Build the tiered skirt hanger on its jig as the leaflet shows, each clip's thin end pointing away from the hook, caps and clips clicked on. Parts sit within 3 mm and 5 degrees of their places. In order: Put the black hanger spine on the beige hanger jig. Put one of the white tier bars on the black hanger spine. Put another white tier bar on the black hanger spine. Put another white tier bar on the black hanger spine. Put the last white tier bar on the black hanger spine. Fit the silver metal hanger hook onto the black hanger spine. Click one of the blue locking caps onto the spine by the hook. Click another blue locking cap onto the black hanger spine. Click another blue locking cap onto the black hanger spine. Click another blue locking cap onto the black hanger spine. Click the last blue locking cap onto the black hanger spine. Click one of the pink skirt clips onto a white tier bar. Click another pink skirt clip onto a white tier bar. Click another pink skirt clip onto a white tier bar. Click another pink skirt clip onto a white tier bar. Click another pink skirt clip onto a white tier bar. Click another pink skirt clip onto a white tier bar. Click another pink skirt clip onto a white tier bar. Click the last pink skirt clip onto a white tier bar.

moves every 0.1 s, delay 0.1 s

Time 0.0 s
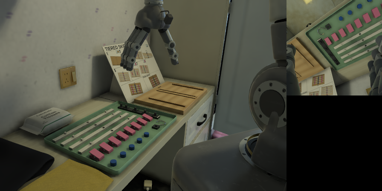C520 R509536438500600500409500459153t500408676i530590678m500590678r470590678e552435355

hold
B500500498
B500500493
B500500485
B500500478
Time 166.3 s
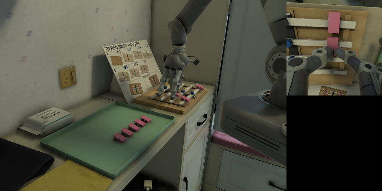C520 R540581500500600500449500414001t500485676i530596675m500510678r470605672e583445442

Ri500507496r500507495
R500501499
R500503499
R500504500500500499500
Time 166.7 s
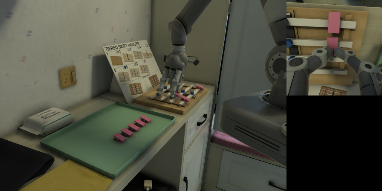C520 R540581500500600500449500414001t500486676i530605671m500510678r470610669e583445442

R500504500i500502499r500504497
R500503500
R500503500
hold
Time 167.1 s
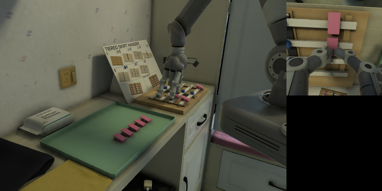C520 R540583500501600500449500414001t500486676i530607670m500510678r470611668e582446443

hold
hold
R500503500
R500506500
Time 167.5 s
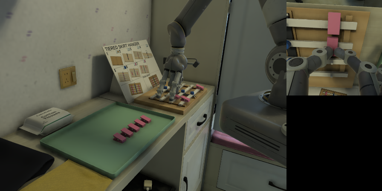C520 R540584500501600500449500414001t500486676i530607670m500510678r470611668e582446443

R500507500
R500509499t500504498i500499501m500493497
R500509499t500505498i500497502m500492497r500502499
Ri500493504m500491496r500500499
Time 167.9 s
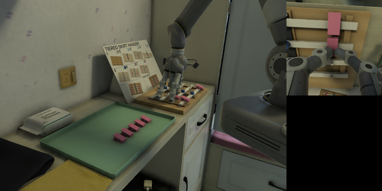C520 R540584500501600500449501414001t500486676i530607670m500510678r470611668e582446444

Rt500506498m500489496r500498501
Rt500507497i500494503m500488495r500496502
Ri500495502r500494504
R500504500t500503498i500504498m500493497r500499500
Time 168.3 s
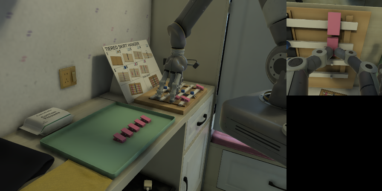C520 R540584500501600501449501414001t500486676i530599674m500510678r470608670e582446443

R500499500t500496499i500516491m500504499r500510493
R500497500t500491500i500521487m500511500r500515489
R500494499t500491501i500516489m500512501r500515488
R496489494t500493501r500509492
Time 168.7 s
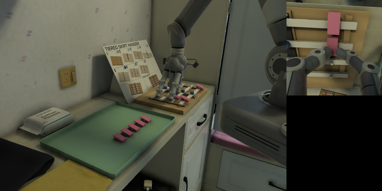C520 R540583500501600500449500414015t500480675i530617664m500518677r470620661e582446443

R491486487i500505496
R482489475i500505496m500501500
R475494464i500505496
R471498459500500500500
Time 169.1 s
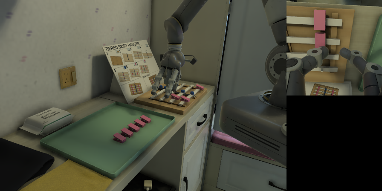C520 R532578489501600500449500414022t500476676i530622659m500521678r470624657e581442436

R470499458
R471500458
R470500459
R470500458
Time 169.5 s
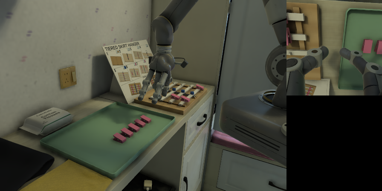C520 R519578471501600500449501414022t500476676i530625657m500521678r470624657e576441429

R470500458
R471500459
R471500459
R470500459500499501500
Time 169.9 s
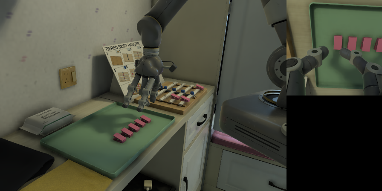C520 R507578454501600500449501414022t500476676i530625657m500521678r470624657e572441425

R470500458
R471500458
R471501459
R471502459e480506488
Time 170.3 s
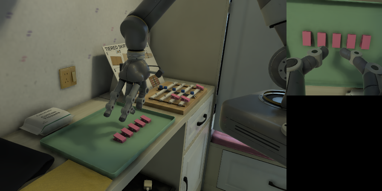C520 R494578435501600501449501414022t500476676i530625657m500521678r470624657e566442420

R472505460
R477509468
R484513478
R492513489
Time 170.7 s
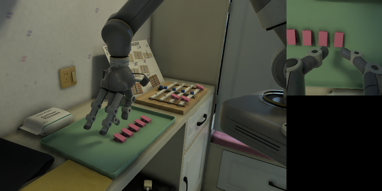C520 R483582420501600501449501414022t500476676i530625657m500521678r470624657e556445416

R498510496
R501506500
hold
hold
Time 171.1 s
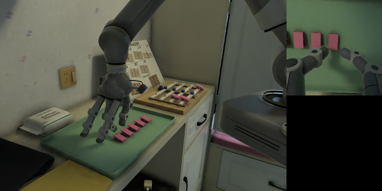C520 R482585418501600500450501414022t500476676i530625657m500521678r470624657e552448416

hold
R499510500t500505500m500495500
R499519500499500501500
R499518501t500505500m500495500
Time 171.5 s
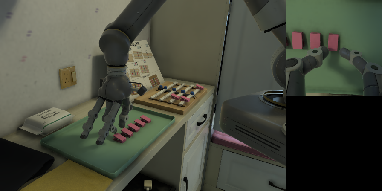C520 R481588418500600500450500414019t500478676i530625657m500519678r470624657e551448417

R500511501t500505500m500495500
R501505500t500505500m500495500
Rt500505500m500495500
Rt500505500m500495500
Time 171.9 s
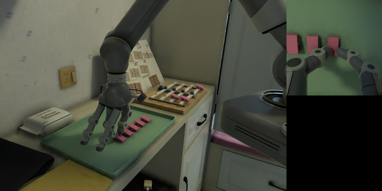C520 R481593418500600500450499414006t500484676i530625657m500513678r470624657e549451418

Rt500505500m500495500
Rt500505500m500494500
R500500500t500501500m500498499
R501498500t500503498i500498502m500494497r500499502
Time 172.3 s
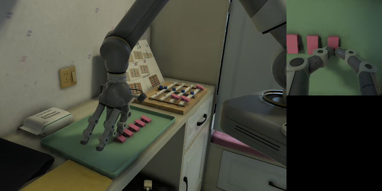C520 R481592418499600499450499414001t500487677i530625657m500511679r470624657e549451418

R501494501t500506497i500494506m500489495r500496504
R501483501t500508496i500493506m500488494r500493506
R502474504t500505497i500492506m500491496r500493506
R509468513t500503498i500492506m500494497r500492506
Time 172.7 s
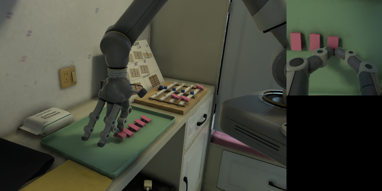C520 R482585419499600500450499414001t500486676i530618663m500511678r470619662e553447417

R516467524t500504498i500492506r500492506
R523475535i500492505r500492506
R527487541t500505498i500494504m500493497r500492505
R529495544500501499500t500506498i500495503m500492497r500493504
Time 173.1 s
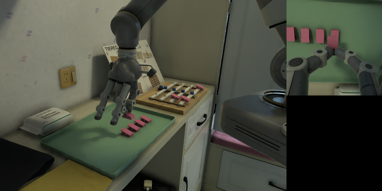C520 R490575431499600500450499414001t500486676i530609669m500510678r470611668e563442418

R530499544t500507498i500493504m500490496r500494504
R530500544t500507497i500493504m500489495r500492504
R529500544t500508497i500493504m500488495r500492504
R529500544i500494503r500495503
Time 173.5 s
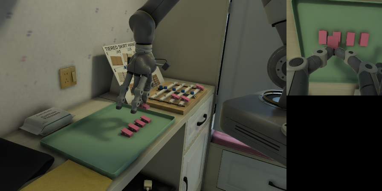C520 R504574453499600499449499414001t500486676i530602673m500510678r470600674e573440423

R529500544r500495502
R529500544i500496501r500496502
R530500544i500497501r500497501
R529500544i500497501r500498501
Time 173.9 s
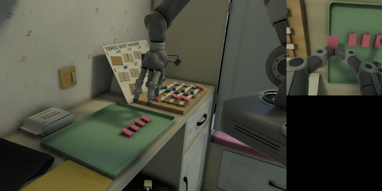C520 R518574472499600499449499414001t500486676i530596676m500510678r470596676e578440429

R529500544
R529500543
R529500544e505505514
R529500543
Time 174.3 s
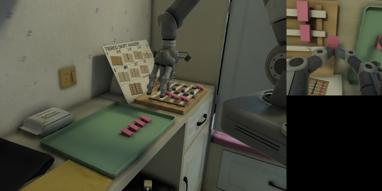C520 R531574492499600499449499414001t500486676i530595676m500510678r470595676e581442436

R529500543
R530500544
R529500544
R529500544
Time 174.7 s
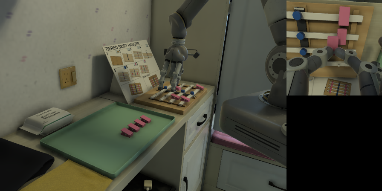C520 R542574509500600499449499414001t500486676i530595676m500510678r470594677e584445442

R530500543
R529500543t500507497m500489495
R529500544t500508497m500488495
R529502544t500507497m500489495
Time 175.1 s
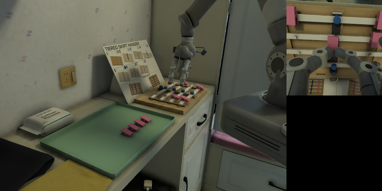C520 R557574532500600499449499414001t500486676i530595676m500510678r470594677e589453455

R528505542t500505498i500501500m500493497r500501499
R523508534i500502499m500491496r500502499
R516511523t500506497i500501500m500490496r500501499
R508512512m500491496
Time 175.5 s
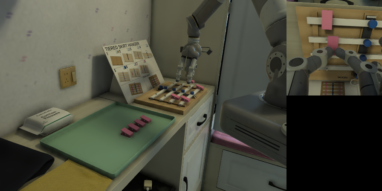C520 R567578547500600499449499414001t500486676i530596676m500510678r470596676e593461465

R502510504t500505498m500493497r500501500
R500505501t500504498i500502499m500494497r500503499
Rt500504499i500506497m500494498r500506497
Ri500508496r500507496
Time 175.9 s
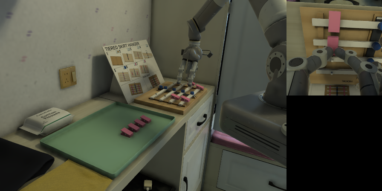C520 R568581548500600499449499414001t500486676i530598675m500511678r470598675e593462466

Ri500508496r500507496
Ri500506497r500506497
R499502500
R499504500501500499500
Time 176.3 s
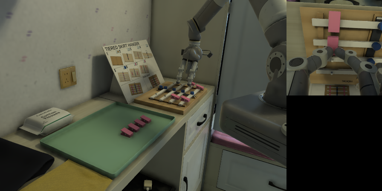C520 R568581548500600500449500414001t500486676i530606671m500510678r470606671e593462466

R499505500
R500504499
R501503499
R500503500
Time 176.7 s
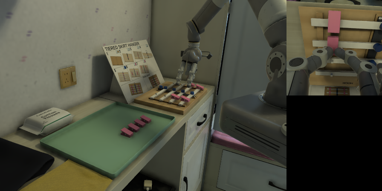C520 R568583548501600500449501414001t500486676i530606671m500510678r470607670e592463466

hold
hold
hold
R500503500
R500506500
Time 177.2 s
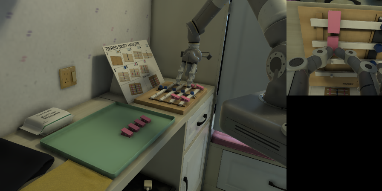C520 R568583548501600501449501414001t500486676i530606671m500510678r470607670e592463467

R500507500
R500510500m500493497
Rt500505498i500499500m500492497r500497501
Rt500506497i500497501m500491496r500494503
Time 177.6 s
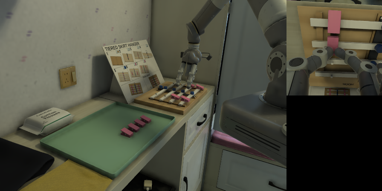C520 R568584548501600501449501414001t500486676i530606671m500511678r470606670e592463467

Rt500507497i500495503m500489496r500493504
Ri500493504m500488495r500493504
Ri500493503
R500504499t500503498i500502499m500493497r500504498
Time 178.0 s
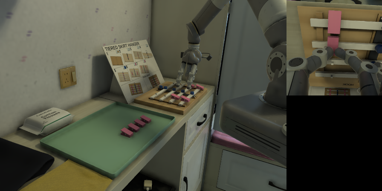C520 R568584548500600501449501414001t500486676i530601674m500511678r470599674e592464467

R500500499t500496499i500516490m500503499r500516490
R500497500t500491500m500510500r500524485
R500494499t500490501i500516489m500512501r500522485
R497489494t500492501i500514490m500509501r500513490
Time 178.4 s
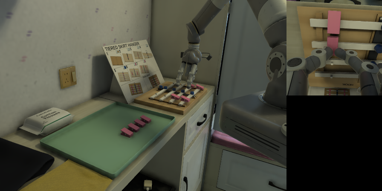C520 R568583548501600501449501414010t500482675i530613666m500515677r470616664e592463466

R491486487
R482488475r500502498
R476494463r500504496
R472498458i500501499
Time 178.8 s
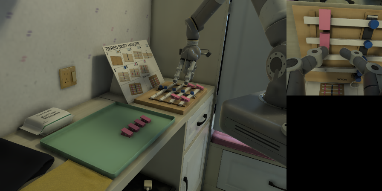C520 R562579540500600501449501414022t500476676i530624658m500521678r470622660e590456459

R471499458
R472500458499499500500
R472500458
R472499458e488488479
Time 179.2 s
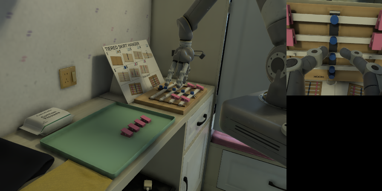C520 R549578520501600501450501414023t500476676i530624657m500522678r470622659e586449449

R472499458e488489479
R472500458e490491481
R472501458e491492482
R472500458e491493482
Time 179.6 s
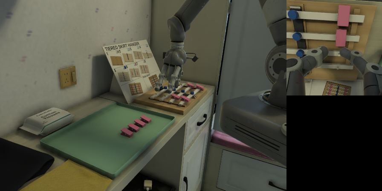C520 R538578504501600501450501414023t500476676i530624657m500522678r470622659e582445442

R472500458
R472500458
R471500458
R472499458
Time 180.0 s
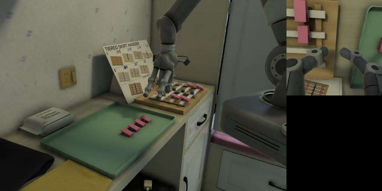C520 R524578482501600501450501414023t500476676i530624657m500522678r470622659e577442432

R472500458
R472500458
R472500459
R472500458
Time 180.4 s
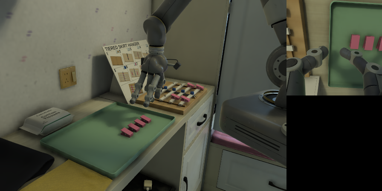C520 R513578466501600501450501414023t500476676i530624657m500522678r470622659e573441427

R472500458
R472500458
R472500458
R472502458
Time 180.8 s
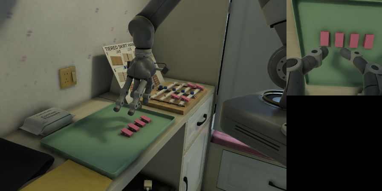C520 R499578445501600501449501414023t500476676i530624657m500522678r470622659e566442421

R473506460
R479510469
R486512479
R493512490
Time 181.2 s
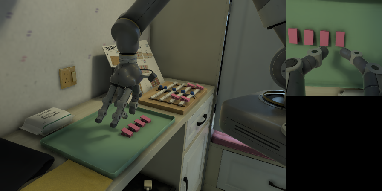C520 R489581430501600501449501414023t500476676i530624657m500522678r470622659e560444419

R498510497
R500506500
hold
hold
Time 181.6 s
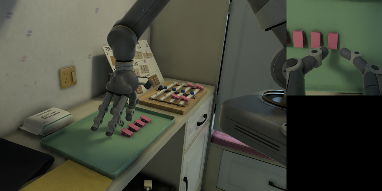C520 R487585427501600500450501414023t500476676i530624657m500522678r470622659e556446419

hold
R501511500500500501500t500505500m500495500r500503497
R501520500500501501500
R501518501t500505500
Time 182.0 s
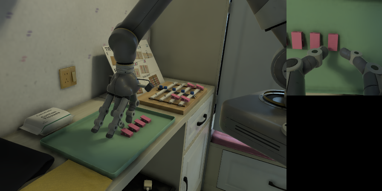C520 R487590427500600500449500414017t500479676i530624657m500519678r470621660e554448420

R500511501t500505500m500495500r500503497
R501505500t500505500m500495500
Rt500505500m500495500
Rt500505500m500495500
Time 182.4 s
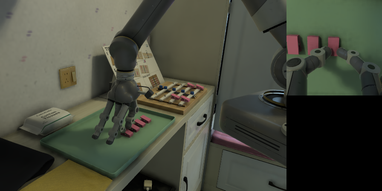C520 R487593428500600500449500414007t500483676i530624657m500514678r470621661e552449421

Rt500506500m500495500
Rt500506500m500495500
R500500500t500501499m500498499
R500498500t500503498i500498501m500494497r500503497
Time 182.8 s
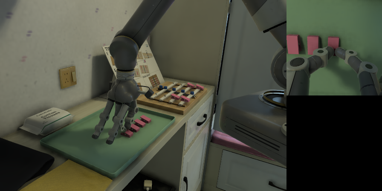C520 R487592427500600500449500414001t500487677i530624657m500512679r470620661e552449421

R500494500t500505497i500493506m500490495r500499500
R500485501t500506497i500493506m500489495r500495504
R502477503t500504498i500492506m500493497r500494504
R507469512i500492506m500495498r500498502
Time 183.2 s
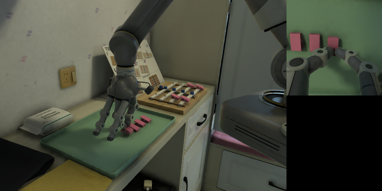C520 R487588428500600500449500414001t500487676i530618662m500511678r470614666e554448420

R512466523i500492506m500494497
R518474533t500505498i500492505m500493497r500503498
R522486540i500492505m500491496r500501499e518493504
R523494543t500506498i500492505m500490496r500499501e513497507
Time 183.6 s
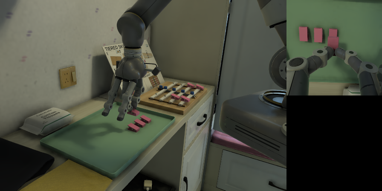C520 R495575442499600500449500414001t500487676i530607670m500511678r470612668e567441420

R523498544t500507497i500492505m500489495r500497502e511499511
R523500544t500508497i500492504m500488495r500496503e509500513
R523500544i500494503e508501513
R524500544i500496502
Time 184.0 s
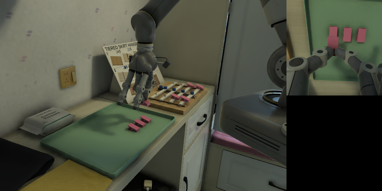C520 R504575459499600500449499414001t500487676i530599674m500511678r470609670e571441424

R524500544500500500500i500496502
R524500544
R523500544
R523500543
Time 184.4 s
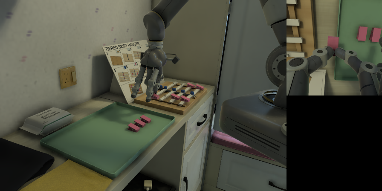C520 R514574479499600499449499414001t500487676i530595676m500511678r470607671e574442431

R524501543
R524502543
R522504541
R518508533
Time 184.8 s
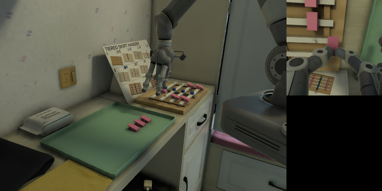C520 R525575498499600499449499414001t500487676i530595676m500511678r470607671e577445439

R513511523t500505498m500492497r500501499
R506511512t500506497m500490496
R501510504t500504498i500502499m500494497r500502499
R500506500i500506497m500495498r500506496
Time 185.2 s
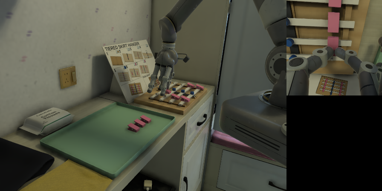C520 R530580507499600499449499414001t500487676i530595676m500511678r470605672e578449447

Ri500509495r500508494
Ri500509495r500506495
R500500500
Ri500504498r500498501
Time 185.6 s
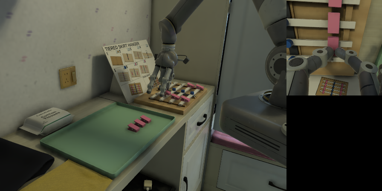C520 R530581507499600500449499414001t500487676i530604671m500511678r470612667e578449447

R500502500501500499500t500503499r500495503
R499503500
R499504499
R500504500
